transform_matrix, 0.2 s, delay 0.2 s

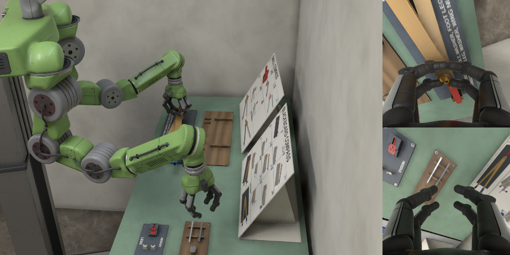R 466 -365 123, 12 7 -99, 94 31 14, 29, tips 18 -23 147, 18 22 147, -18 22 147, -18 -23 147. L 485 364 46, 1 0 -100, -77 64 -1, 0, tips 18 8 130, 18 -4 130, -18 -12 130, -18 14 131. Base. Camera 292 -1435 1035, 12 85 -51, 99 -16 -4
right matrix: -0.321 0.939 0.124 0.466 0.947 0.314 0.069 -0.365 0.026 0.139 -0.990 0.123; gripper: 0.029; thumb: 0.018 -0.023 0.147; index: 0.018 0.022 0.147; middle: -0.018 0.022 0.147; ring: -0.018 -0.023 0.147
left matrix: -0.639 -0.769 0.008 0.485 -0.769 0.639 -0.003 0.364 -0.003 -0.008 -1.000 0.046; gripper: 0.000; thumb: 0.018 0.008 0.130; index: 0.018 -0.004 0.130; middle: -0.018 -0.012 0.130; ring: -0.018 0.014 0.131
base: 0.000 0.000 0.000

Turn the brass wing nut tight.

right matrix: -0.320 0.939 0.124 0.466 0.947 0.314 0.069 -0.365 0.026 0.139 -0.990 0.123; thumb: 0.018 -0.022 0.146; index: 0.018 0.023 0.147; middle: -0.018 0.023 0.147
left matrix: -0.998 0.056 0.008 0.479 0.056 0.998 -0.004 0.379 -0.008 -0.003 -1.000 0.046; thumb: 0.018 0.006 0.129; index: 0.018 -0.002 0.129; middle: -0.018 -0.008 0.129; ring: -0.018 0.011 0.129
